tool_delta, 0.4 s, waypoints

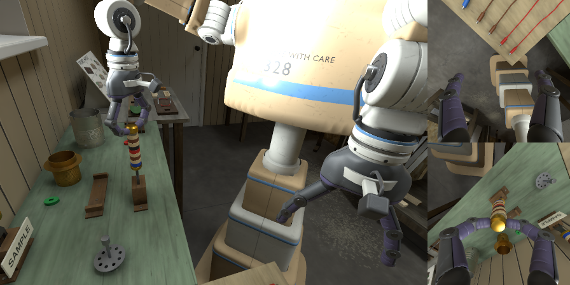R -179 237 458, 1 100 0, -39 0 -92, 22, tips 0 -20 130, 0 18 131. L 201 264 215, 0 100 0, -90 0 44, 126, tips 0 75 146, 0 -74 147. Base. Camera 454, 4 48 88, 100 -8 0

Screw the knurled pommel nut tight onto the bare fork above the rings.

R500500501500500533486t500505497i500491496 L500500500500500500500 B500501499
